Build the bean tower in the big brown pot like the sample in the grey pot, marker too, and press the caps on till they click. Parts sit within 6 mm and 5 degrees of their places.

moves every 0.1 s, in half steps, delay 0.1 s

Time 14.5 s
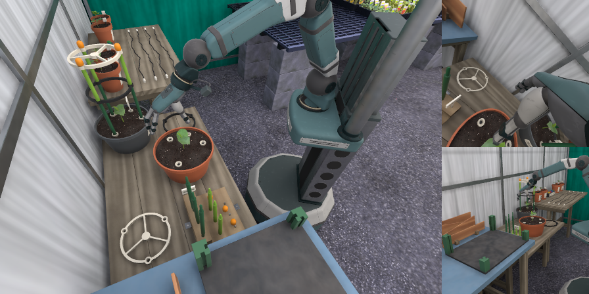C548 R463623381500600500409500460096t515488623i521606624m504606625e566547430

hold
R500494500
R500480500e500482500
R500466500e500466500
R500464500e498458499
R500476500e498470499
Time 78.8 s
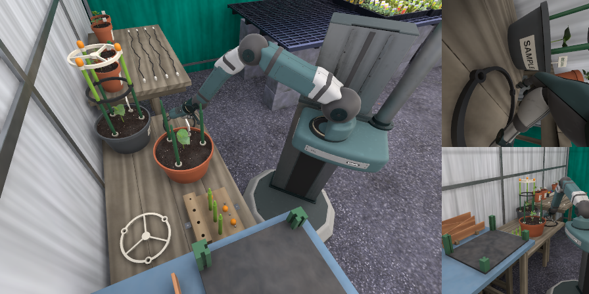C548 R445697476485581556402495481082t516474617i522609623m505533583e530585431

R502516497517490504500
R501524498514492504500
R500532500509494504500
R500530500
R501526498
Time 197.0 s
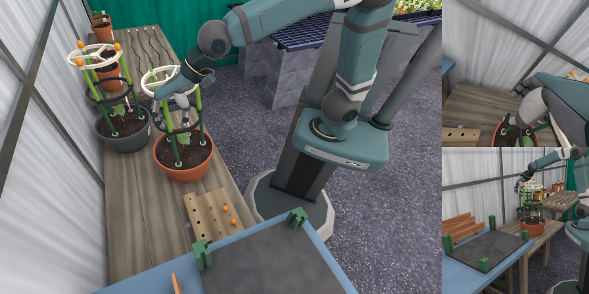C548 R472606361499598479400500505038t515520624i524574625m506573626e584531393

R527612482486512500500
R529612486487512501500
R532612488487510501500
R536610490487510501500
R539610492489508502500
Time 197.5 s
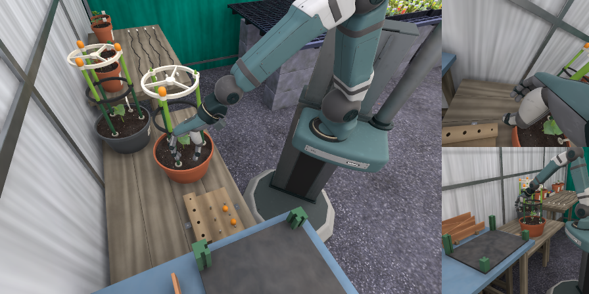C548 R479635356495594467401500515038t515520624i524574625m506573626e578533390

R543608493489508502500
R547608495489506502500
R549606494491506503500
R551604496491504503500
R555602496492504502500
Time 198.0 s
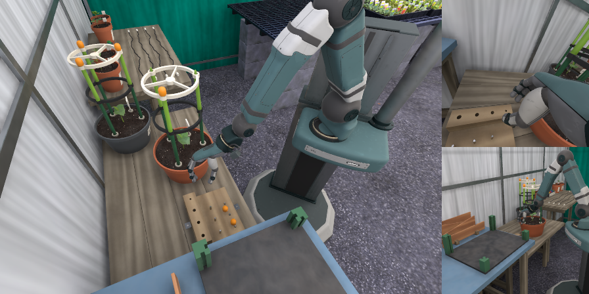C548 R490663354491591459402500521038t515520624i524574625m506573626e563539385

R560598497492502502500
R563594499492502502500
R560582497493500503500
R550566497494498501500
R534550492
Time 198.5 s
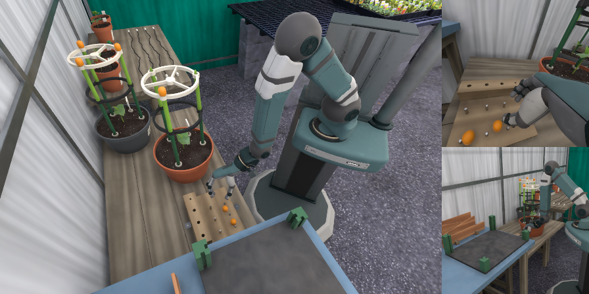C548 R505687353488587452403500523038t515520624i524574625m506573626e544555377

R516540484498496499500
R501534477500494500500
R495532475500494500500
R496524481500496500500
R499512490
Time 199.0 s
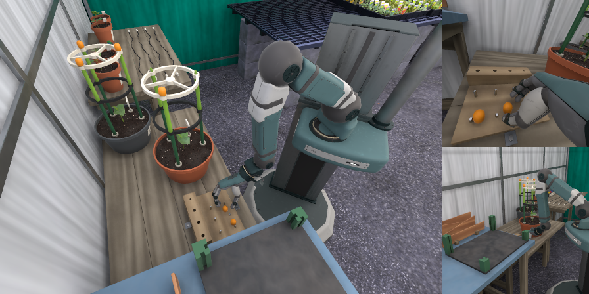C548 R509698349490586451402500520038t515520624i524574625m506573626e537566370

R499502497
hold
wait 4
Rt500506500i500495500m500494500
hold
Rt500506500i500495500m500494500
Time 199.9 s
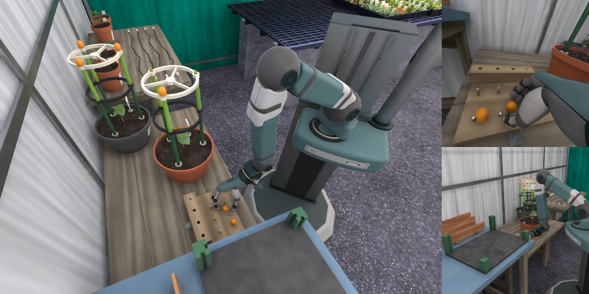C548 R509699348491586451402500519036t515521624i524572625m506572626e536568369

Rt500505500i500495500m500494500
Rt500504500i500495500m500494500
Rt500504500i500495500m500494500
Rt500504500i500495500m500494500
Rt500499500i500495500m500499499
